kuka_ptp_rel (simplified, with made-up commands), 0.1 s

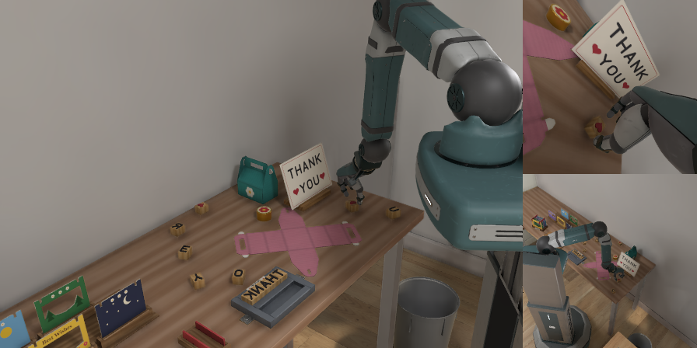R joints 71 69 107 -35 -23, 228 -484 42, -20 -15 -97, 61 -79 0, 26, tips 15 19 124, 16 75 125, 7 44 74. Torso joints 829. Base. Camera 347 900 811, 9 -89 -45, -100 -9 -3

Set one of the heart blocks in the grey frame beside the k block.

PTP_REL {A1 -0.10, A2 0.73, A3 -0.48, A4 -0.27, A5 -0.03}
GRIP(20.7)
SET_thumb({thumb_x 0.0, thumb_y -0.9, thumb_z 0.0})
SET_middle({middle_x -1.0, middle_y 0.0, middle_z 0.7})
